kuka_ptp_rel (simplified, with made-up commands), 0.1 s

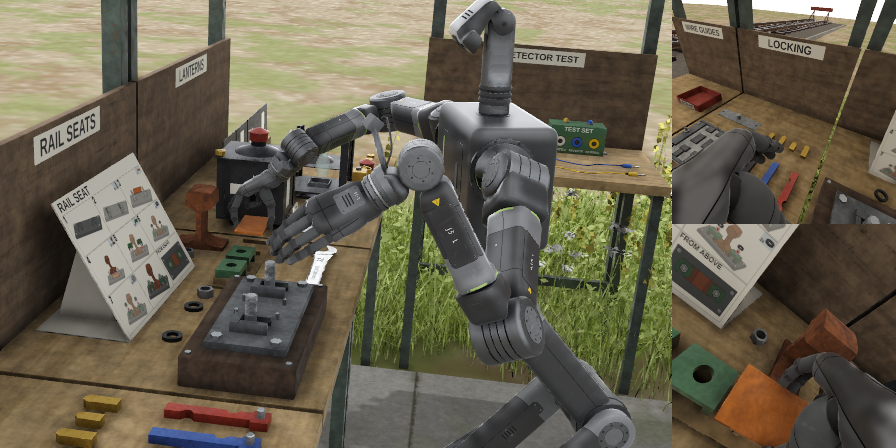R joints 73 78 -85 114 46 -59 65, 457 -388 81, 0 0 -100, 97 -26 0, 65, tips 15 5 124, 24 84 125, 7 85 125, -9 41 58, -21 40 53. L joints 23 54 30 119 69 -98 57, 417 402 320, 32 -56 -77, -87 -50 0, 96, tips 15 12 123, 21 -106 124, 4 -106 125, -13 -107 122, -28 -104 102. Torso joints 290. Base. Camera 574 1760 794, -14 -94 -31, -99 13 6

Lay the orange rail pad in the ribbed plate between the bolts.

R: PTP_REL {A1 1.37, A2 -1.66, A3 1.34, A4 1.84, A5 0.87, A6 -4.06, A7 1.21}
R: GRIP(50.0)
R: SET_ring({ring_x -0.5, ring_y 0.8, ring_z -1.4})
R: SET_little({little_x -0.1, little_y 0.4, little_z -0.9})
